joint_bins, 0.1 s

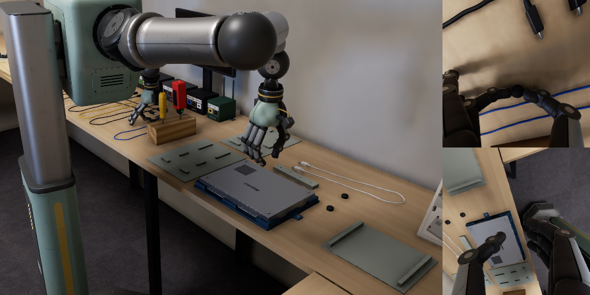R joints 139 78 -138 134 -84 7 -37, 356 -377 1032, 0 -1 -100, -100 0 0, 36, tips 0 -28 145, 23 26 146, 0 26 147, -23 26 147. L joints 82 72 -123 84 -49 1 -89, 421 543 787, 1 0 -100, 98 -22 1, 16, tips 0 20 129, 23 -95 135, 0 -14 130, -23 -95 135. Torso joints 800. Base. Camera -277 -1212 1532, 47 78 -42, 86 -50 2

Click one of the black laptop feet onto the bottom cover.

128 128 128 128 128 128 128 71 128 128 128 128 128 128 128 128 128 128 128 128 129 129 128 129 126 128 128 25 128 127 127 128 128 128 128 128 128 128 128 128 128 128 128 128
